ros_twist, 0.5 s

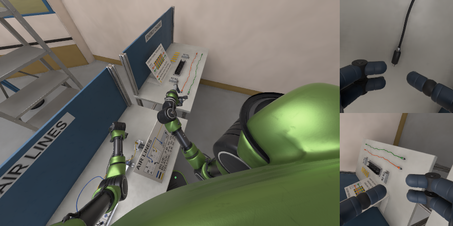R 517 -308 400, 45 -68 -57, -69 14 -71, 24, tips 0 -21 129, 12 20 130, -12 20 131. L 587 172 64, 6 -4 -100, 64 77 0, 25, tips 0 22 129, 12 -20 130, -12 -20 131. Base. Camera 96 -31 949, 49 -24 -84, -44 -90 0

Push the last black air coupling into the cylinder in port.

right_twist: {linear: {x: 0.001, y: 0.000, z: 0.000}, angular: {x: 0.00, y: 0.00, z: 0.00}}
right_gripper: {position: 0.024}
right_thumb: {thumb_x: 0.000, thumb_y: 0.000, thumb_z: 0.000}
right_index: {index_x: 0.000, index_y: 0.000, index_z: 0.000}
right_middle: {middle_x: 0.000, middle_y: 0.000, middle_z: 0.000}
left_twist: {linear: {x: -0.004, y: 0.004, z: -0.106}, angular: {x: 0.00, y: 0.00, z: -0.08}}
left_gripper: {position: 0.025}
left_thumb: {thumb_x: 0.000, thumb_y: 0.000, thumb_z: 0.000}
left_index: {index_x: 0.000, index_y: 0.000, index_z: 0.000}
left_middle: {middle_x: 0.000, middle_y: 0.000, middle_z: 0.000}
cmd_vel: {linear: {x: 0.000, y: 0.000}, angular: {z: 0.000}}
